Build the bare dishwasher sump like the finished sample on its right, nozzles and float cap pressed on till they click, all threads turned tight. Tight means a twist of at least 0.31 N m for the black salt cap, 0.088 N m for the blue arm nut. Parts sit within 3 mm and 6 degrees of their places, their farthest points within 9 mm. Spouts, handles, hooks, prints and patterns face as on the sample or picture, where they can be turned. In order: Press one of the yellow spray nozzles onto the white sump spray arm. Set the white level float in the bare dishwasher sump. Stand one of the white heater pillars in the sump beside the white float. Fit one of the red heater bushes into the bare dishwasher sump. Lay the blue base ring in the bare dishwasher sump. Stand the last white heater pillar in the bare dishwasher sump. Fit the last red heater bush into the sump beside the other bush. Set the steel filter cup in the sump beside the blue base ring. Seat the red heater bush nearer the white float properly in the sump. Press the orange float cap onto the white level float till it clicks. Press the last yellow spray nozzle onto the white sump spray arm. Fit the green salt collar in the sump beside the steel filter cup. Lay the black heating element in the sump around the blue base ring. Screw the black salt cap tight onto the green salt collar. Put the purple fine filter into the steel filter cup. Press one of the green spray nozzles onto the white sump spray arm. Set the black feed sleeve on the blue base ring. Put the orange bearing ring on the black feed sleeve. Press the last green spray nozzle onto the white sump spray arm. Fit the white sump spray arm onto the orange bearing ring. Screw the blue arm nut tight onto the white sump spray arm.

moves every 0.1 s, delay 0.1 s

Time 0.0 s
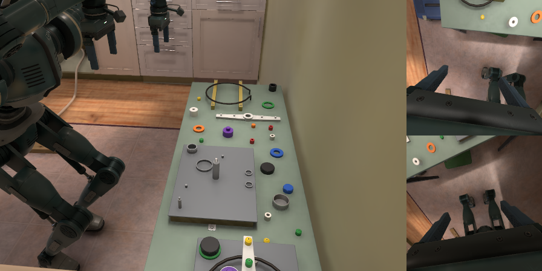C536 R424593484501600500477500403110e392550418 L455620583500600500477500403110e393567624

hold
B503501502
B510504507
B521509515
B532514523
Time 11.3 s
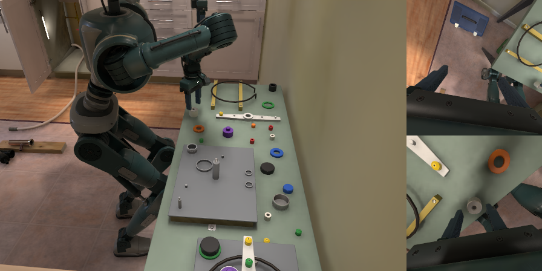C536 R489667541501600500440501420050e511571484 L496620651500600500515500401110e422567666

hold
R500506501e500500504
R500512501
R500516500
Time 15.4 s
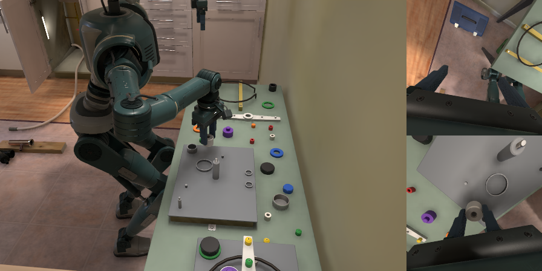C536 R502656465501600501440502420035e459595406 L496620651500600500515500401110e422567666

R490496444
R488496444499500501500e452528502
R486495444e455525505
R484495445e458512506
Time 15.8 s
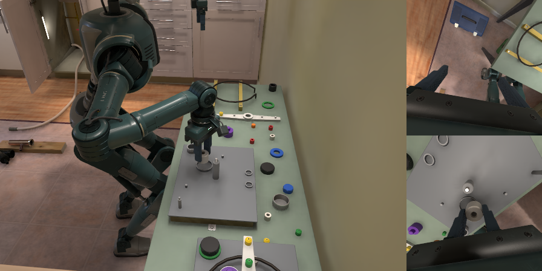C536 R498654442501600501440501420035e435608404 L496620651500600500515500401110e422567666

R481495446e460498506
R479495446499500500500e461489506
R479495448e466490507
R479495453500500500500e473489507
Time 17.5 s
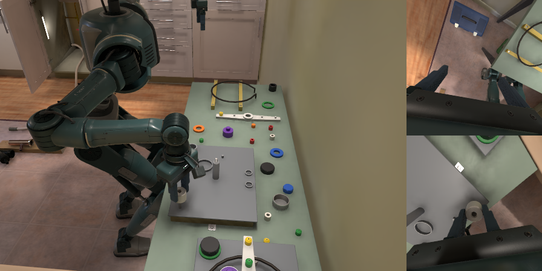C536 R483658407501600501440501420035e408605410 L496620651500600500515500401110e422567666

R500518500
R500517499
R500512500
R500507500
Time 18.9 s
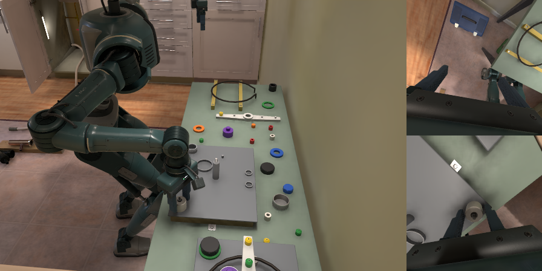C536 R483666407501600501440501420045e408606410 L496620651500600500515500401110e422567666

R502481500
R511471500e510500496
R523467500500500500488e524498491
R538474499e539495487
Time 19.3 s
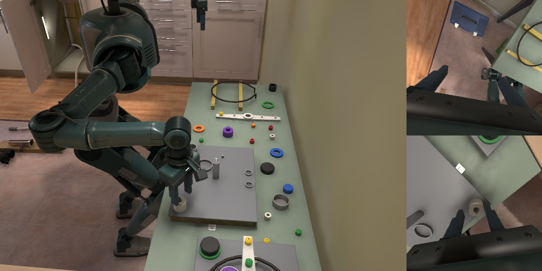C536 R485657407501600501440501420043e409605410 L495619651500600500515500401110e422567666

R549487499e551491486
R556498498e556490489
R557505498e556489493
R556509498e555489498
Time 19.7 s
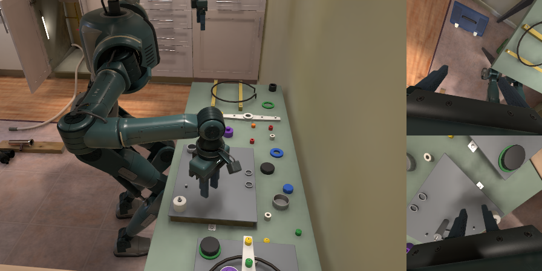C536 R506652406501600501440501420033e428602404 L496619651500600500515500401110e422567666

R555515499
R554518498
R552522498
R549526498499500499500
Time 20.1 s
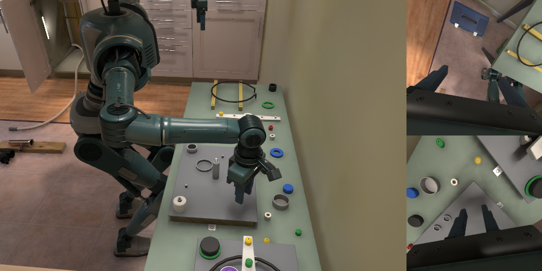C536 R529658405500600501440501420033e451598405 L496619651500600500515500401110e422567666

R543528498
R529526498
R515521498
R505512498
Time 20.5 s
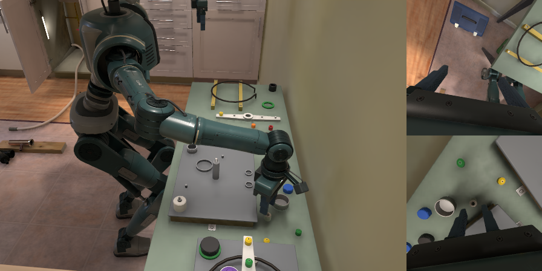C536 R544668404501600500440501420033e470597411 L496620651500600500515500401110e422567666

hold
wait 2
R500500500
R500501500
R500506500
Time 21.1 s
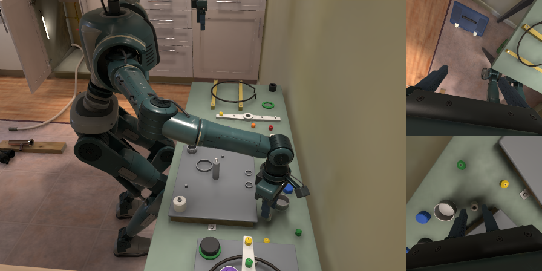C536 R545670404501600500440501420033e472598412 L496620651500600500515500401110e422567666

R499511500
R499513500
R500511499
R500508500
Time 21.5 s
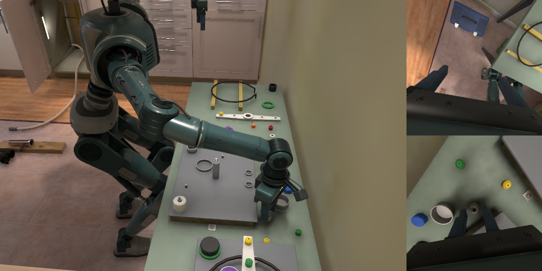C536 R545674404501600500440501420033e473599412 L496620651500600500515500401110e422567666

R500505500
R500503501
R500501500
hold
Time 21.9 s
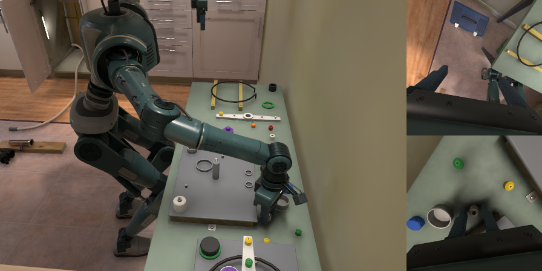C536 R545676404501600500440501420033e473600412 L496620651500600500515500401110e422567666

R500500500500500500480
hold
hold
hold
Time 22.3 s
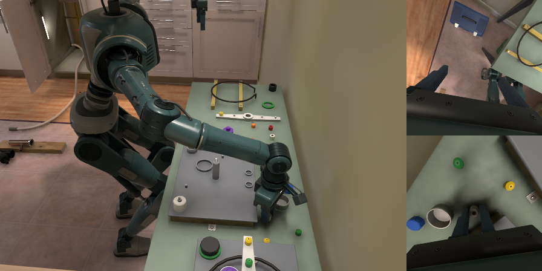C536 R545677404501600500440501420019e473600412 L496620651500600500515500401110e422567666

hold
R500500500500500500494
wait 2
R500492500500501500500
R498483501500502500500
R492470503500502500500
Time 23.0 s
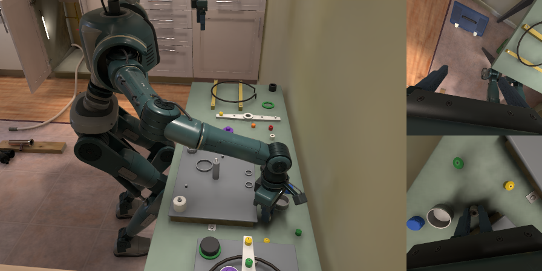C536 R544676404501600500439501420018e473599412 L496620651500600500515500401110e422567666

R484462506500502500500
R472463511500503500500
R460472514500503501500
R453484517500502501500
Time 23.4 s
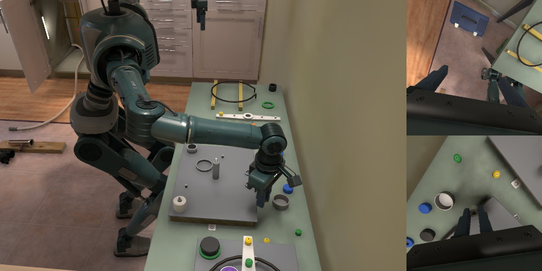C536 R538662407502600500437501423018e463597408 L496620651500600500515500401110e422567666

R450493519501502501500
R449501519501503501500e452510494 Le500500500
R448505519
R449507520501502500500
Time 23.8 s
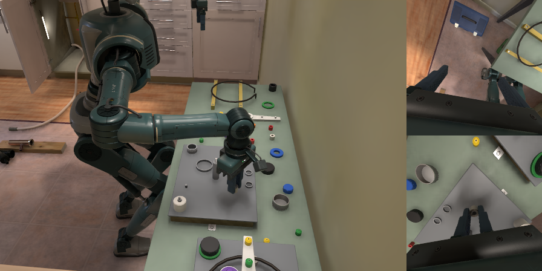C536 R518658414501600499434500425018e443599404 L496620651500600500515500401110e422567666

R448507519500503501500
R450506518500503501500e454506506
R454505517501502501500e458508509
R465502514501502501500
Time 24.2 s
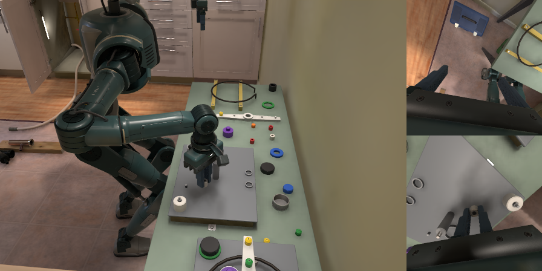C536 R497660422501600499431500427018e424602405 L496620651500600500515500401110e422567666

R477499509501502500500
R489499504
R497499501500501500500
R500500500
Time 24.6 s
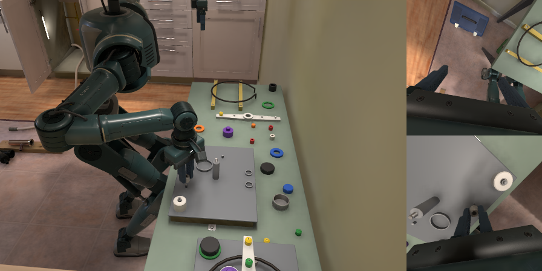C536 R486660427501600500430501429018e413604408 L496620651500600500515500401110e422567666

hold
hold
hold
R500506501
R499511501
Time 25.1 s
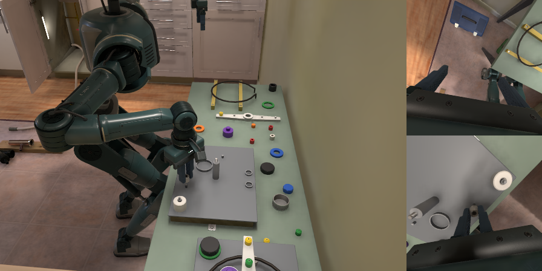C536 R486661427501600500429501429018e413604408 L496620651500600500515500401110e422567666

R499512501
R499510500
R500510500
R500510500
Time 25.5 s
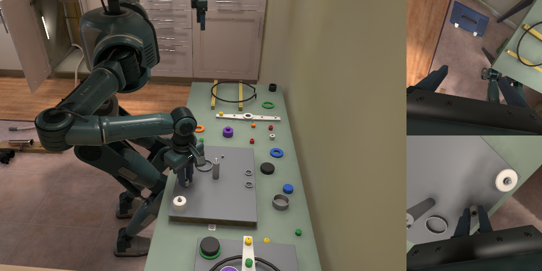C536 R486665427501600500429501429018e413603408 L496620651500600500515500401110e422567666

R500507500
hold
hold
R500501500500500500510
hold
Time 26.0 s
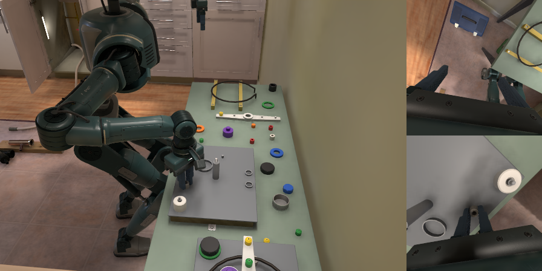C536 R486667427501600500429501429018e414603408 L496620651500600500515500401110e422566666

hold
hold
hold
hold
R500492500e499504501
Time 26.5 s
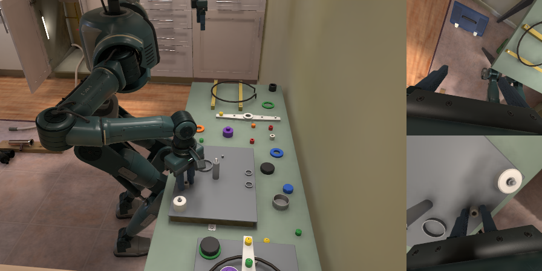C536 R486668427501600500429501429028e414603408 L496620651500600500515500401110e422567666

R502484502
R509480510
R518480520500501500503
R527484531
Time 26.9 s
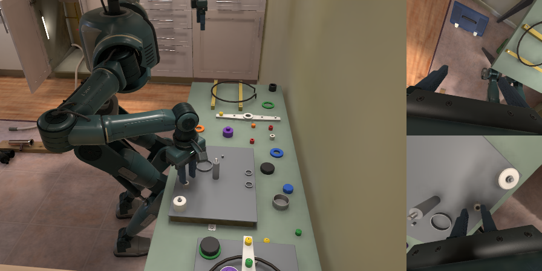C536 R488661430501600500429501429028e415604407 L495619651500600500515500401110e422567666

R533489538
R537494541500501500500
R537498542
R537501542500501500500
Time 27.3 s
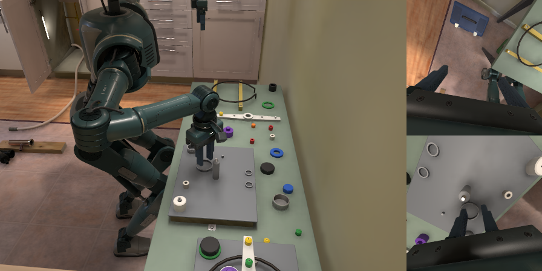C536 R502657445501600500428501431031e436600404 L496619651500600500515500401110e422567666

R536504542500501500500
R536506542
R536507542501501500500
R536508542e554492525
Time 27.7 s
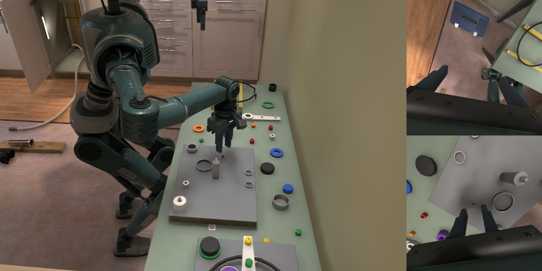C536 R517659462500600500427500431031e463596408 L496619651500600500515500401110e422567666

R536510541500501499500e551493528
R536511540500501499500e547496531
R535514540e545500536
R533516539501501499500
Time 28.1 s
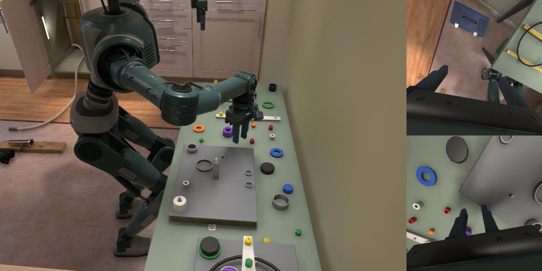C536 R532663479500600500426500433031e485594420 L496619651500600500515500401110e422566666

R530517536500501499500
R522516526500501499500
R515513516
R507507507
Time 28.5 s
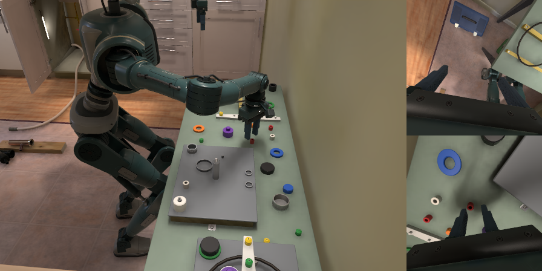C536 R543670492501600500425500434031e499596434 L496620651500600500515500401110e422567666

hold
hold
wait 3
R500500499
hold
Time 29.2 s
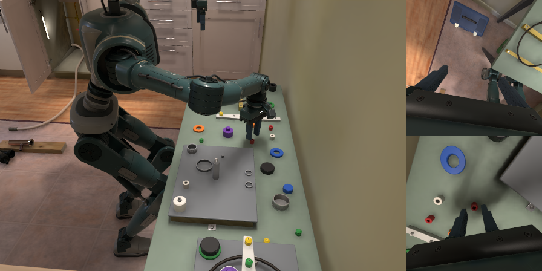C536 R545671493501600500425501434031e501597436 L496620651500600500515500401110e422567666

hold
hold
R499506500
R499511500
R499511500
